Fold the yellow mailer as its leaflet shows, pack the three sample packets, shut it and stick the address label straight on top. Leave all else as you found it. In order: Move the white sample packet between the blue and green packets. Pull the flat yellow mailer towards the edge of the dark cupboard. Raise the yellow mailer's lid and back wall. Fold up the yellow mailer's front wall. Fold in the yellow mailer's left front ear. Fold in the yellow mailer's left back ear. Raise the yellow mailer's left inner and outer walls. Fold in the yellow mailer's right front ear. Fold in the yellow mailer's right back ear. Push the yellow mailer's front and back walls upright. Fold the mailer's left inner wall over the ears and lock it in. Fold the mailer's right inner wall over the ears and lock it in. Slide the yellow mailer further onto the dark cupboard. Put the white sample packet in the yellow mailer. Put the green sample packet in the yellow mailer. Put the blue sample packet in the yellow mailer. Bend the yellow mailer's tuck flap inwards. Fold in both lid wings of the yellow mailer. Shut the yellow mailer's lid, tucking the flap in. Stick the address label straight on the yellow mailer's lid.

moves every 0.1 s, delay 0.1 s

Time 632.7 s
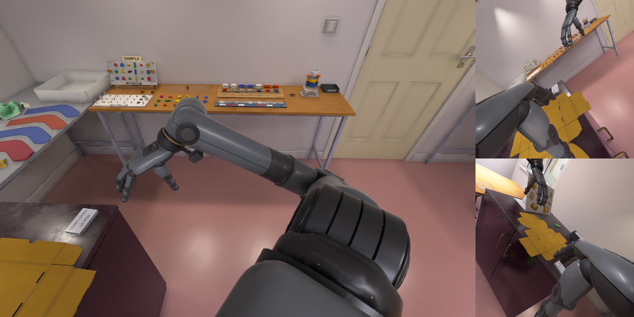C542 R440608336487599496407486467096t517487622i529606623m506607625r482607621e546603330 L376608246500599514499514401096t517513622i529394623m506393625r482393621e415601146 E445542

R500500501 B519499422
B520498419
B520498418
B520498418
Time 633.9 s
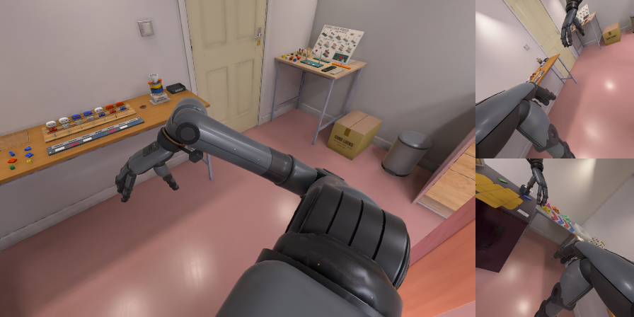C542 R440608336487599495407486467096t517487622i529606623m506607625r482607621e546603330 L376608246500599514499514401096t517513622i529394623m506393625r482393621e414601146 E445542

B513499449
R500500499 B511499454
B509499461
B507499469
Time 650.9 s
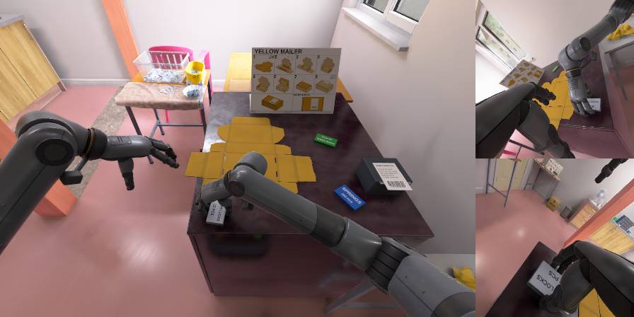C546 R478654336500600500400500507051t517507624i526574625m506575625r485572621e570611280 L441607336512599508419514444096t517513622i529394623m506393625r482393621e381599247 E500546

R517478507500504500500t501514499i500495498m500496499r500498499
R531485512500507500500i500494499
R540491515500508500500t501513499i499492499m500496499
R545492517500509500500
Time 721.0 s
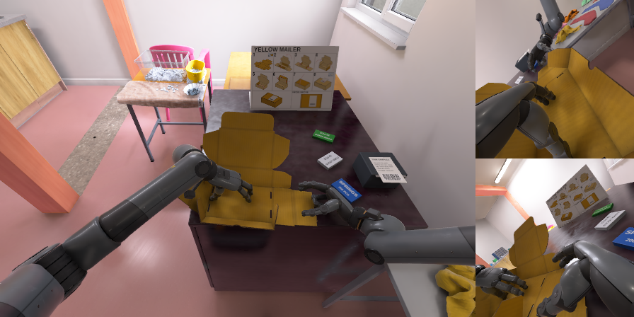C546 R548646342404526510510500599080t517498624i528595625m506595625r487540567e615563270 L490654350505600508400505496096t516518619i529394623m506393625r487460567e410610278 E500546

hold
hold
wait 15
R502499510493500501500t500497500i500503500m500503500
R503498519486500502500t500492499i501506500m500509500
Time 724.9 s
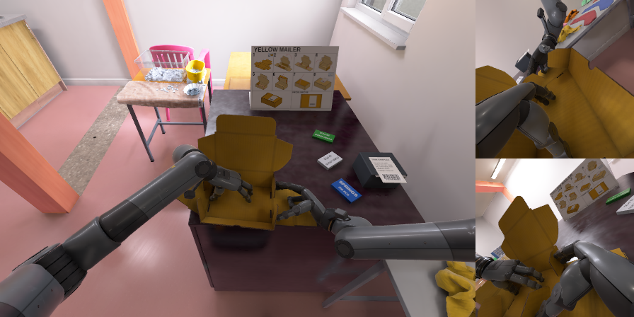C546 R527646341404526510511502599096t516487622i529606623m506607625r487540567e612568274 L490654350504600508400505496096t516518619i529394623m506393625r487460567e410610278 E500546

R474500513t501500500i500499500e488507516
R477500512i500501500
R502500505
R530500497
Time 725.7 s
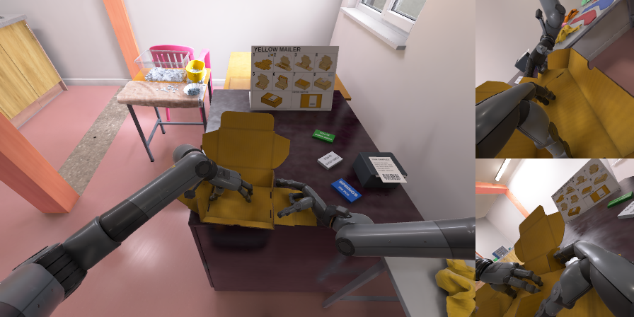C546 R532645343404526510510501599096t517487622i529606624m506607625r487540567e613567273 L490654350504600508400504496096t516518619i529394623m506393624r487460567e410610278 E500546

R527494500491499501500
R521493502489497502500 Lm500500501
R516491505486495502500
R513489507484495503500
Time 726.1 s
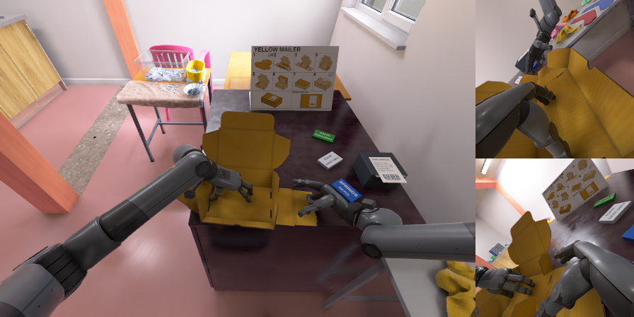C546 R544642342403525505508514599096t517487622i529606624m506607625r487540567e616560269 L490654350504600508400505496096t516518619i529394623m506393624r487460567e410610278 E500546

R510489508484495503500
R507490508484494503500
R506491508484494503500 Lm500500501
R506492507486495503500
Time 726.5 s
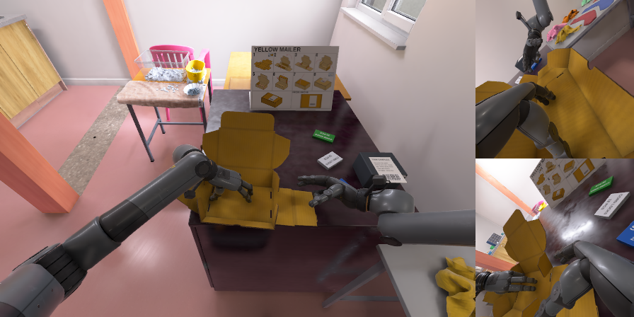C546 R549637344403521491499538593096t517487622i529606624m506607625r487540567e615553271 L490654350504600508400505496096t516518619i529394623m506393624r487460567e410610278 E500546

R504495505491497502500
hold
hold
hold
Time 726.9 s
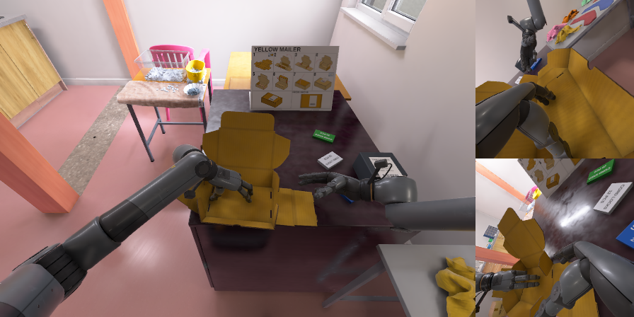C546 R550634345403516484494550586096t517487622i529606624m506607625r487540567e613550274 L490654350505600508400505497096t516518619i529394623m506393624r487460567e410610278 E500546

hold
hold
hold
hold
hold
hold
hold
hold
hold
hold
hold
hold
hold
Lt499500500m500499501
hold
hold
hold
hold
hold
Lt501500500
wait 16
Lm500499500
hold
hold
hold
hold
hold
hold
hold
Lm500500501
hold
hold
hold
hold
hold
Ri500501500
Rt500496498i501506497m500503498r500500502
Rt499488494i502514492m500510494r500504520
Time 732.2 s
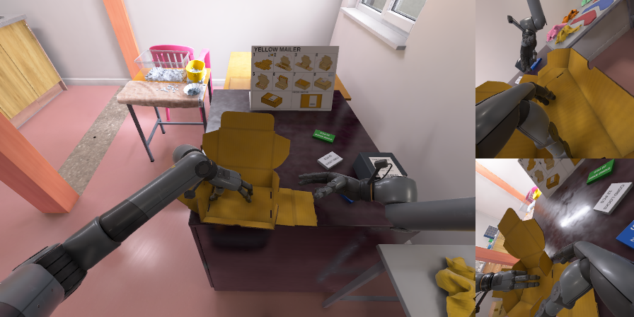C546 R550634345403516484494550586096t517487622i529606624m506607625r487540567e613550274 L490654350504600508400505496096t516518619i529394623m506393624r487460567e410610278 E500546

Rt500481489i502520488m500516490r498534544
Rt500482488i502520485m500517488r494571540
Rt500488490r493583513
Rt500494494i501508491m500509492
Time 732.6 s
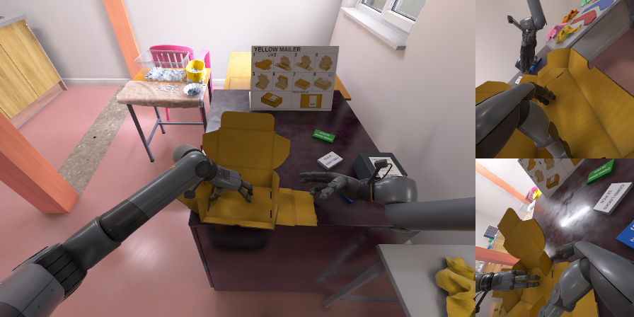C546 R550634345403516484494550586096t517469612i531623614m506622615r485573613e613550274 L490654350504600508400505496096t516518619i529394623m506393624r487460567e410610278 E500546

Ri500503496
Rr499507495
hold
R497501505498499500500 L501491499
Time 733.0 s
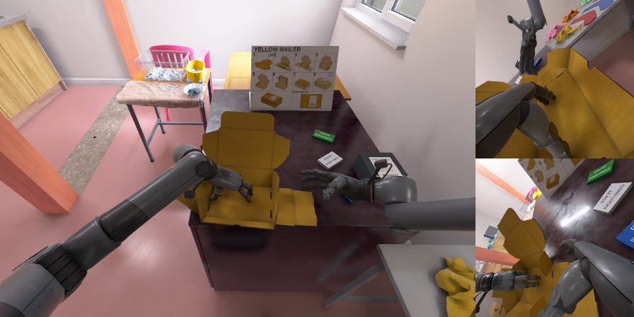C546 R550634345403516484494550586096t517464607i532630606m506631607r480629605e613550274 L490654350504600508400505496096t516518619i529394623m506393624r487460567e410610278 E500546

R493501510495497500500e495504509 L502471498
R490500513493496500500e493506512 L502461498499499502500t500497502
R490500513493496500500e489503517 L502467495499497502500t500496503
R490499512494496500500e487502519 L504478490499492502500m500500499
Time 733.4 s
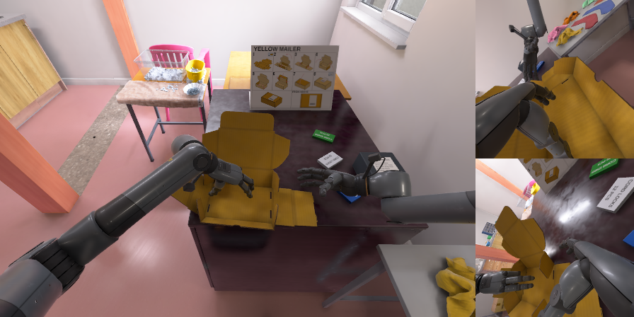C546 R548635348403515479491555583096t517464607i532630606m506631607r480631604e611552277 L490644348502600507400503496096t517517619i529394623m506393625r487460567e409607279 E500546

R490499512494496500500 L506488486498486503500t500498501
R490501512493496500500 L507496484497483505500
R490501513493497499500 L508500484497483505500
R493500510495498499500 L508502485497483504500
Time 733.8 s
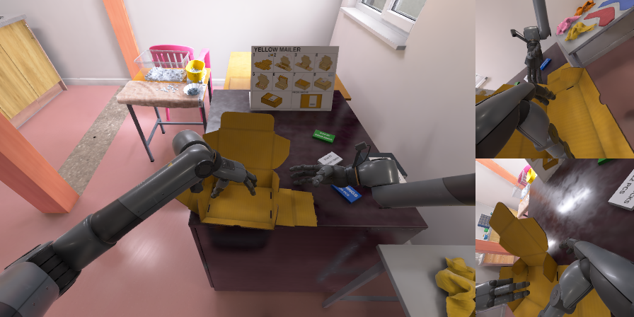C546 R544635354405512472486564576096t517464607i532630606m506631607r480631604e605553285 L492638343496600504403497477096t517514622i529394623m506393624r487460567e408609277 E500546

R498500503498499500500 L507502485497483504500
R500499500 L507502484497483504500
L508502484498483504500
L508502485498483504500
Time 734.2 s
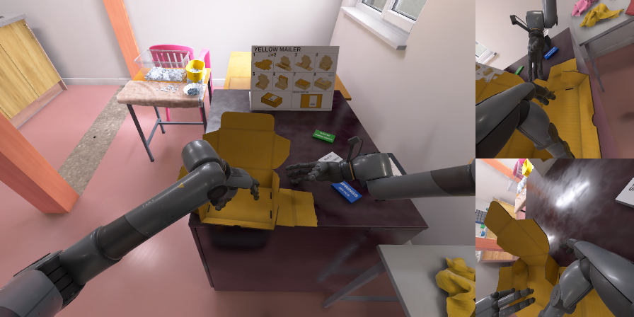C546 R542635356406511469484567572096t517464607i532630606m506631607r480631604e602553288 L495639336490599498412490453096t517513622i529394623m506393624r487460567e411612274 E500546

L507502486497483504500
L507502485497483504500
L506504485498484504500
L504512489498489503500
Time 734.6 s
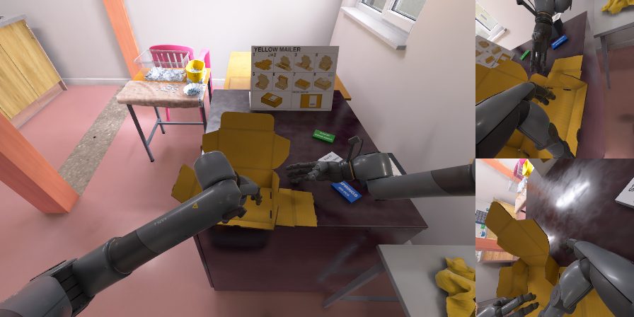C546 R542635356405511469485567573096t517464607i532630606m506631607r480631604e602553288 L498640329486599490429483432096t517513622i529394623m506393624r487460567e416616272 E500546

L502520495
L499522499
L499520500500501500500
L499517500
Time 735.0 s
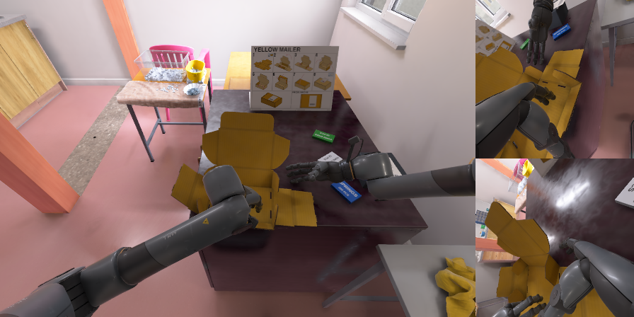C546 R542635356405511469485567573096t517464607i532630606m506631607r480631604e602553288 L499647326484598487436480425096t517513622i529394623m506393624r487460567e417618269 E500546

L500513500
L500509499
hold
Lm500498501
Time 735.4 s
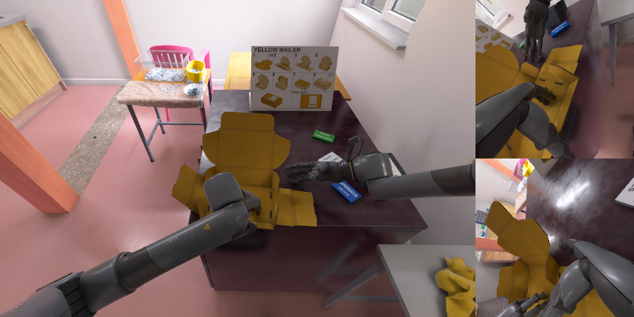C546 R542635356405511469485567573096t517464607i532630606m506631607r480631604e602553289 L500651327485598489436482425096t517513622i529394623m506394624r487460567e417619268 E500546

hold
L499507499497501502500
Lm500497501
hold
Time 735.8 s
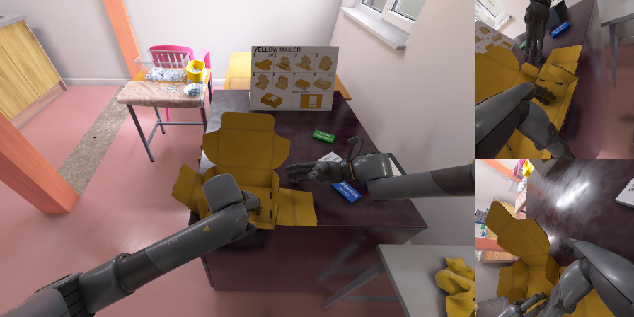C546 R542635356405511469485567573096t517464607i532630606m506631607r480631604e602553289 L500651327486598490436483425096t517513622i529394623m506394624r487460567e416619268 E500546

R500501501
Lm500496501
hold
Lm500496501
Lm500495501
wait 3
Lm500494499
hold
hold
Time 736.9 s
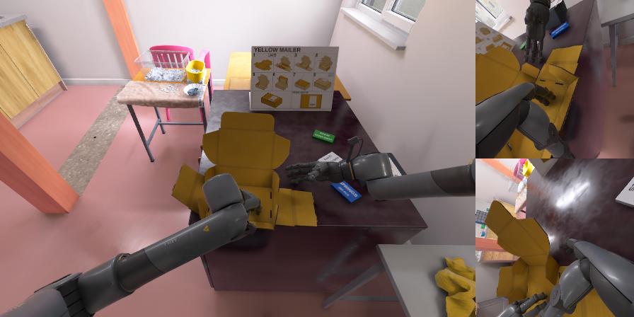C546 R542635356405512469485567573096t517464607i532630606m506631607r480631604e603553289 L500651327486598490435483425096t517513622i529394623m506394625r487460567e416619268 E500546

hold
Lm500493499
hold
hold
Lm500493500
hold
hold
hold
hold
Lm500492499
hold
hold
hold
hold
Lm500492499
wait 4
R491501503 L498508502497504502500m500491498
R480501504 L497507504496508503500
R476501504 L497506506494512504500
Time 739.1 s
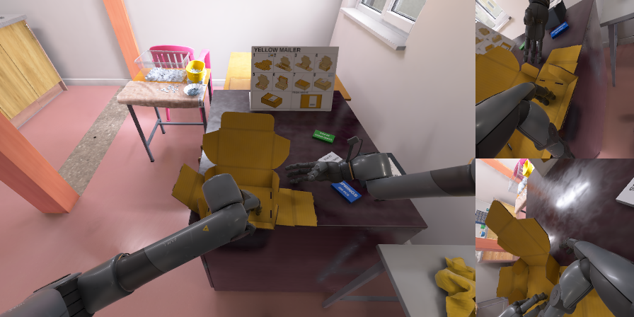C546 R540635357405511470485567573096t517464607i532630606m506631607r480631604e602553290 L499651327485598491434483427096t517513622i529394623m506394625r487460567e416619268 E500546

R476502504 L497505507493514506500m500491499
R477502504 L497504507494514507500
R481502503501500500500 L497505507494513507500m500490499
R485503499504502501500 L497505507494513507500t499499500
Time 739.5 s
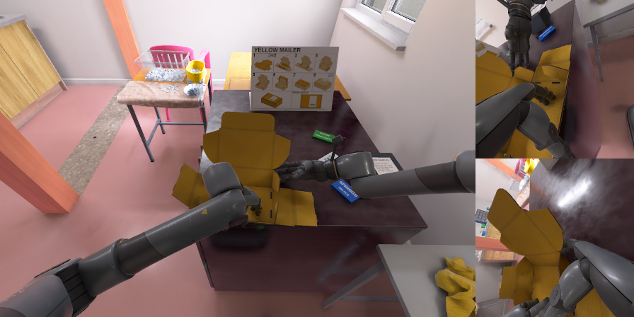C546 R530635358406512469485567573096t517464607i532630606m506631607r480631604e600554292 L498650329478597490423476441096t518514622i529394623m506394624r487460567e416615274 E500546

R489504495508503502500 L497505506495513506500m500489499
R493505491511504503500 L497506506496513506500m500489499
R496505488512505503500 L497506506496513506500
R497506488512506503500 L497506506496513505500t498499500m500488498
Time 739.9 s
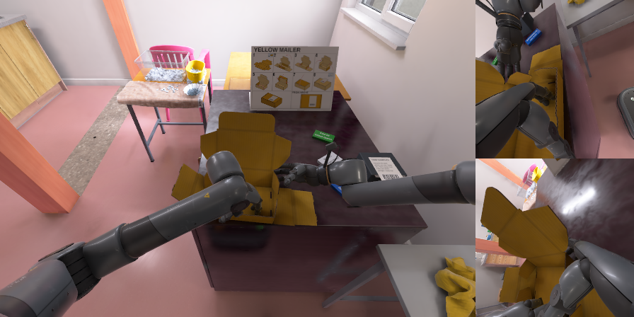C546 R524636355404512475486558580096t517464607i532630606m506631607r480631604e603558288 L497649332470595491415469458096t518513622i529394623m506395625r487460567e417611280 E500546

R497507489512507503500 L497506506496513505500m500487498
R496507490512507502500
R495506490511508502500 L498507502497503503500m500487498
R494506490511509502500i500499501e510528472 Lt498500499
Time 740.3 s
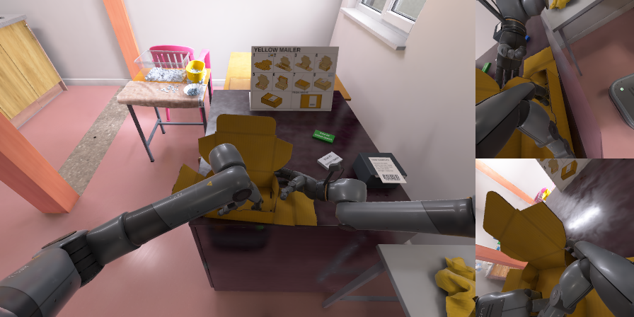C546 R523638350402512487493541591096t517464607i532630606m506631607r480631604e610568277 L497648334465594495410465473096t518512622i529394623m506394625r487460567e418608284 E500546

R495506491511509501500e507529472 Lt497501499m500487498
R497505494507506500500e503520482 Lt497502498
Rr500499501 Lt497504498m500486497
hold
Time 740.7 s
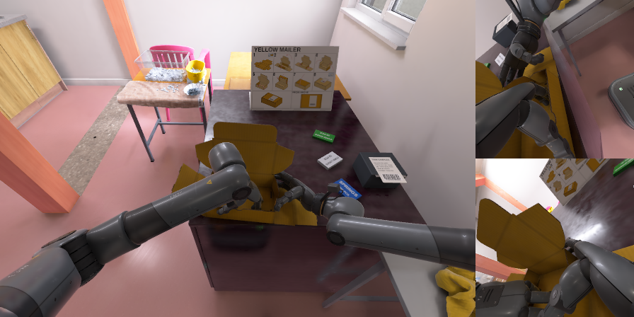C546 R520640347401512500503527596096t517464607i532630606m506631607r479632603e613579267 L496648334465594494410465473096t517513621i529394623m506394625r487460567e418608284 E500546

Rr500498502
hold
Rr500497502
Rr500497502 Lt499501500
Ri500499500
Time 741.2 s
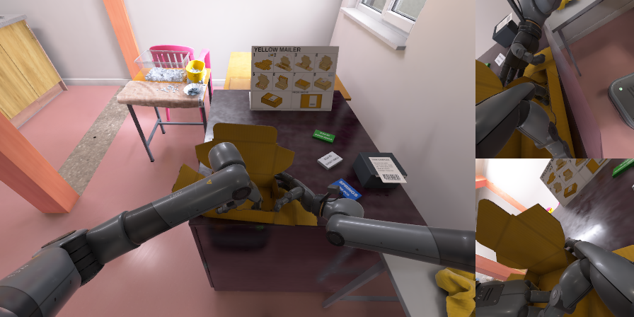C546 R520640347401512500503527596096t517464607i532630606m506631607r479632603e613579267 L496648334465594494410465474096t516517619i529394623m506393625r487460567e418608284 E500546

Rr500497502 Lm500486497
Rr500497503
Rr500496503 Lt500499500
hold
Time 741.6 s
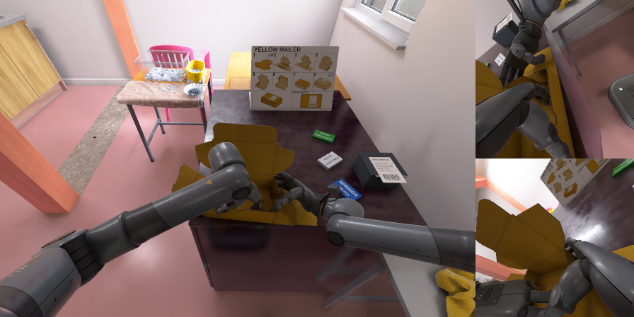C546 R521640347401512500503527596096t517464607i532629606m506631607r479632604e613579267 L496648334466594494410465474096t516518619i529394623m506393625r487460567e418608284 E500546

Ri500501500
Lm500485496
hold
Rr500496502
hold
hold
Rr500496503 Lm500486497
hold
hold
Rr501495503 Lt500499500
hold
Lt500499500
hold
hold
hold
Lt499498501
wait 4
Lm500486498
hold
hold
R496503500502503501500
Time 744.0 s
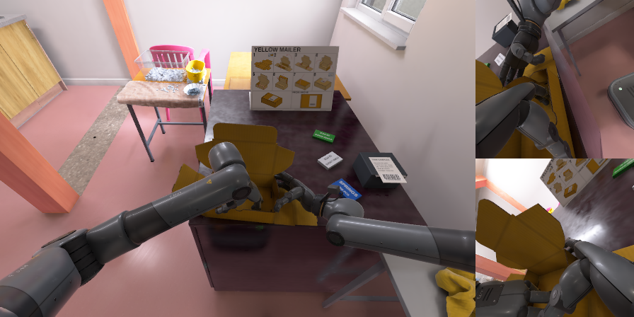C546 R521640347401512500503526596096t517464607i532630606m506631607r479631604e614579267 L496648334465594494410465474096t517519618i529394623m506393625r487460567e418608284 E500546

R494505500505505500500
R494506499506505500500
R495507500506504500500 Lt499498501
R497507501506502500500
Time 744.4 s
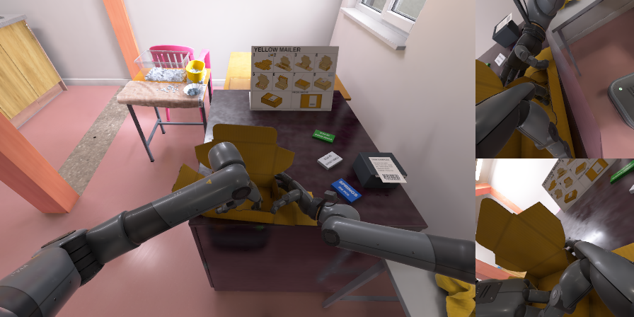C546 R519641347401512507509520598096t517464607i532631606m506631607r480629604e613585263 L496648334465594494410465474096t516519618i529394623m506393625r487460567e418608284 E500546

R498507501506500500500r500498501
R499507501506500499500r500499501
R500507502506500499500i500499500r500501500 Lm500486496
R500506501504499500500i500498501r500503499
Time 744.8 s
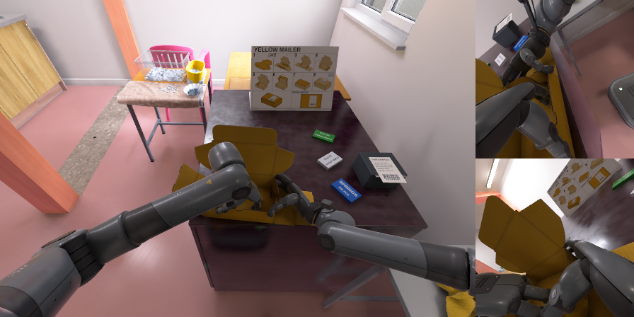C546 R518643347401512510511510599096t520463607i532631606m506631607r480627606e611589262 L496648334465594494410465474096t516519618i529394623m506393625r487460567e418608285 E500546

Rt493500499r500503498
R500505501502500499500t492500499
Rt491500499
R500505501502500500500t489500499
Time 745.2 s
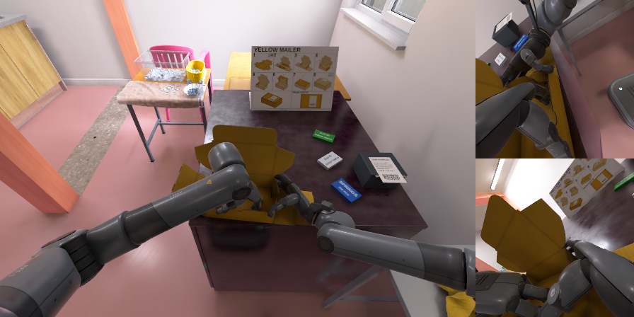C546 R518644347401512510511508599096t523463606i532630606m506631607r480630604e611589262 L496648334465594494410465473096t517519618i529394623m506392624r487460567e418608285 E500546

Rt488500499
Rt487500499
Rt486501499 Lm500487497
R500506502
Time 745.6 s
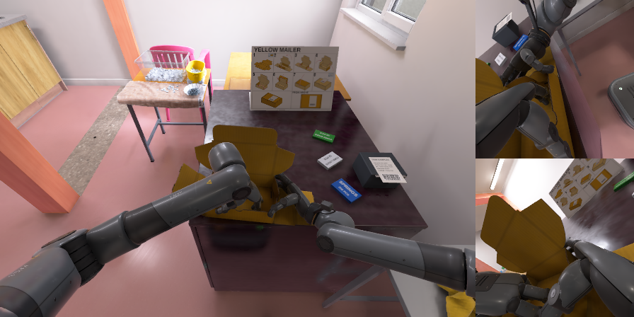C546 R518644347401512510511508599096t522463606i532630606m506631607r480630604e611589262 L496648334465594494410465473096t517519618i529394623m506392624r487460567e418608285 E500546

R500507503t486501498
Rt485501498 Lt498498500
Ri500499501 Lt498498501
Rt484501498 Lm500488498
Rt484501498 Lt499498501
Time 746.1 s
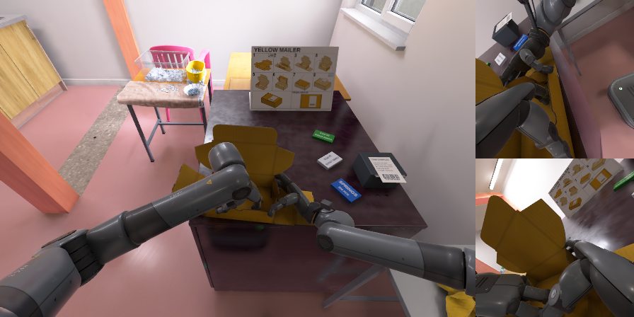C546 R518643348401511510511509599096t520462606i532630606m506631607r480630604e611589263 L496648334465594494410465473096t516518618i529394623m506392624r487460567e418608285 E500546

Rt483502498 Lt499496502i500502501m500490498
L501506501498498502500t501493504i499512502m500504500
Rt483502498 L501502499498495502500i498517502m500511501
L501497498498493502500m500513500
L500490498499493502500i499510500m500512500
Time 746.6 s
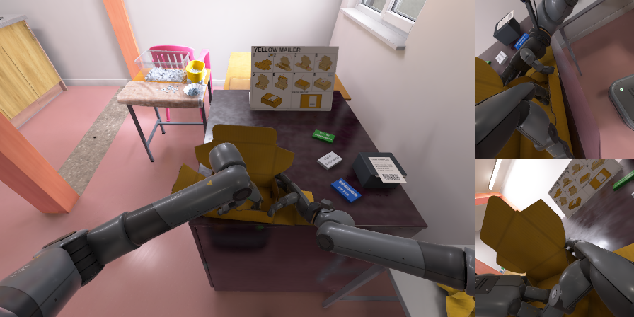C546 R518643347401511510511510599096t519463606i532629606m506631607r480630604e611589262 L496648333465593492411464470095t516512622i528405625m506396624r487460567e418608284 E500546

Ri500500501 L498480499500495501500i499510500m500511500
L496471501m500512500
L493468503499500499500i500503500m500512500
L489470504500501497500i500502500m500505500
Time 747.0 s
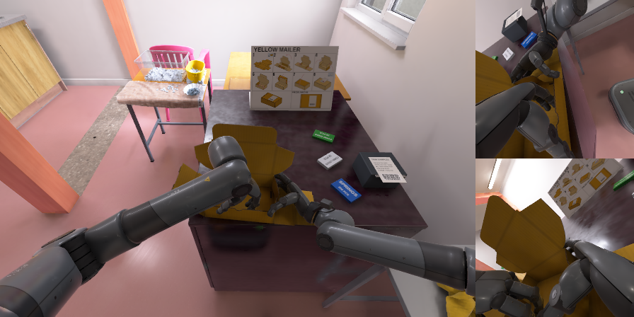C546 R518643347401511510511510599096t518463606i532630607m506631607r480630604e611589262 L495640332465593490414463464079t516511623i527418625m506413625r487460567e418607285 E500546

L483475505501503493500t500499500i500501499m500499500
L475481506501504488500t500481504i499509499m500508499r500500498
L470486507501506485500t500494501i500501500m500502500r500501500
L467490508501507484500t500493500i500498500r500500501
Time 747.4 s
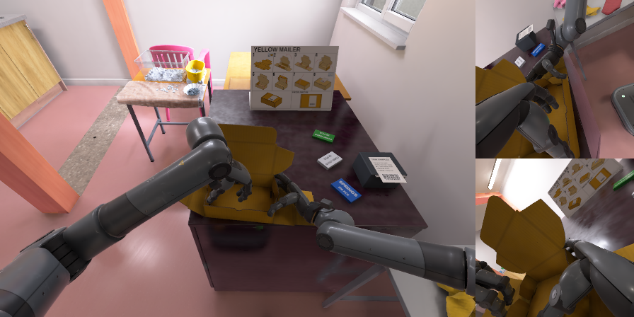C546 R518643347401511510511510599096t518463606i532630607m506631607r480630604e611589262 L488628334475596492410474467069t516506624i526422624m506419624r487460566e410606283 E500546

L467492509501506484500t500495498r500500501
Ri500499500 L468492509501506483500t500492499
L466492509502506483500t500490500
Ri500499500 L463494509502505483500i500504500m500504499
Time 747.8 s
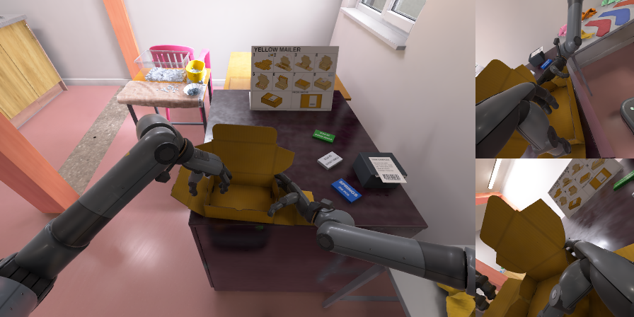C546 R518643347401511510511510599096t518463606i532630607m506631607r480630604e611589262 L474623337499600496403498476059t517495624i527420624m506420625r487460567e399607272 E500546

Ri500499500 L461499508503504484500t501480499i499511499m500510498r500500497
L460505507503501486500t500497500i500499500m500499500r500499500e494507475
L458510507503499487500t500501500r500500501
L455513507504497487500
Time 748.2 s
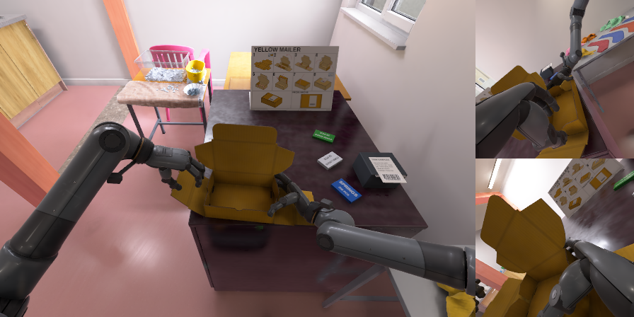C546 R518643347401512510511510599096t518463606i532629606m506631607r480630604e611589262 L458622340523597501404523482038t517481624i526426624m506426623r487460565e394609260 E500546

L454516506505496487500
L457518505504497487500
L467522504504498486500
Ri500501500 L479528501504500485500
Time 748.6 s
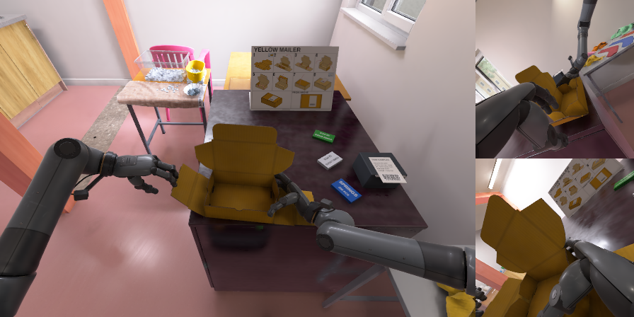C546 R518643347401512510511510599096t518463606i532629606m506631607r480630604e611589263 L439628342543590509412544480050t517486624i527420624m506420624r487460567e394612251 E500546

L490532499504501485500
L498532498503502486500
Rt484502499 L506526498502503489500
Ri500499501 L513519498501504493500
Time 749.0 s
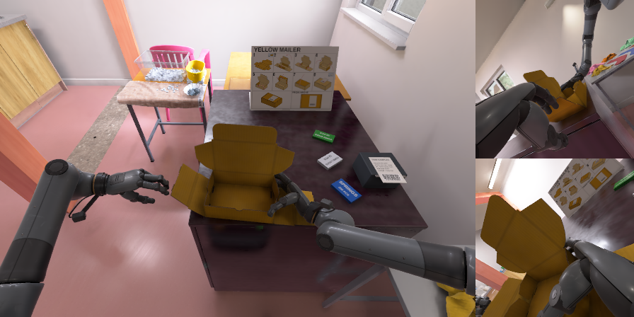C546 R518643347401512510511510599096t518463606i532631606m506631607r480630604e611589262 L434641342563577513425564484050t517486624i527420624m506420624r487460567e399617249 E500546

L512512499500503496500
L506505500
Ri500499501
hold
